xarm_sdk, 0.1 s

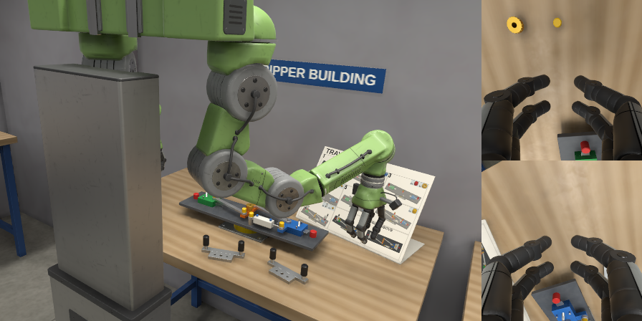R 429 -398 1009, 0 1 -100, -94 34 0, 23, tips 19 -19 147, 18 19 147, -18 19 147, -18 -19 146. L 469 470 977, 0 -1 -100, 99 -11 0, 28, tips 19 22 146, 18 -22 147, -18 -22 146, -18 22 146. Base. Camera -572 -625 1534, 80 51 -32, 55 -83 4
right.set_servo_cartesian([428.9, -398.0, 1009.4, 179.9, 0.3, -110.2])
right.set_gripper_position(152)
right.move_thumb(18.8, -19.3, 146.7)
right.move_index(18.4, 19.3, 147.0)
right.move_middle(-18.4, 18.8, 146.6)
right.move_ring(-18.4, -18.9, 146.4)
left.set_servo_cartesian([469.0, 470.4, 977.5, -180.0, 0.8, 83.4])
left.set_gripper_position(190)
left.move_thumb(18.6, 21.9, 146.3)
left.move_index(18.4, -22.3, 146.7)
left.move_middle(-18.4, -22.2, 146.4)
left.move_ring(-18.4, 21.8, 146.4)
base.move(0.0, 0.0, 0.0)

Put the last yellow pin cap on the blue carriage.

right.set_servo_cartesian([428.9, -397.8, 1009.4, 179.9, 0.4, -110.2])
right.set_gripper_position(155)
right.move_thumb(18.8, -19.4, 146.6)
right.move_index(18.4, 19.4, 146.9)
right.move_middle(-18.4, 18.6, 146.9)
right.move_ring(-18.4, -19.0, 146.4)
left.set_servo_cartesian([466.8, 518.9, 959.7, -180.0, 0.2, 86.4])
left.set_gripper_position(191)
left.move_thumb(18.6, 22.0, 146.3)
left.move_index(18.4, -21.9, 146.6)
left.move_middle(-18.4, -22.7, 146.3)
left.move_ring(-18.4, 21.8, 146.3)
base.move(0.1, 0.0, 0.0)
